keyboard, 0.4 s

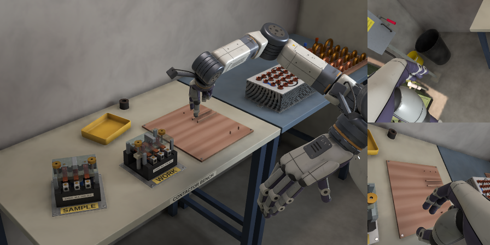R 59 704 1260, -1 100 0, -7 -1 100, 32, tips 15 23 124, 24 71 125, 6 70 125, -10 40 66, -21 39 59. L 213 514 602, 0 100 0, 99 0 17, 96, tips 15 12 123, 21 -106 124, 4 -106 125, -13 -107 122, -28 -104 102. Base. Camera 904, 2 51 86, 100 -3 0

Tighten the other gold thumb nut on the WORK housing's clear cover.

R> d12 r2 x1
